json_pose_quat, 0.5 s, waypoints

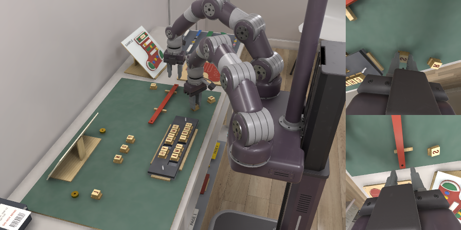R 487 -376 88, 1 0 -100, 100 2 1, 39. L 348 -233 35, -1 -1 -100, -55 -83 1, 23. Base. Camera 21 1082 991, 25 -76 -60, -95 -30 -2
{"right": {"position": [0.487, -0.376, 0.088], "rotation": [0.004, 0.699, 0.715, 0.002], "gripper": 0.039}, "left": {"position": [0.348, -0.233, 0.035], "rotation": [0.005, 0.958, -0.288, -0.003], "gripper": 0.023}, "base": [0.000, 0.000, 0.000]}

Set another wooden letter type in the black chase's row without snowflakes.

{"right": {"position": [0.501, -0.354, 0.088], "rotation": [0.007, 0.693, 0.721, 0.008]}, "left": {"position": [0.348, -0.231, 0.061], "rotation": [0.004, 0.960, -0.280, -0.004], "gripper": 0.020}, "base": [0.000, 0.000, -0.001]}
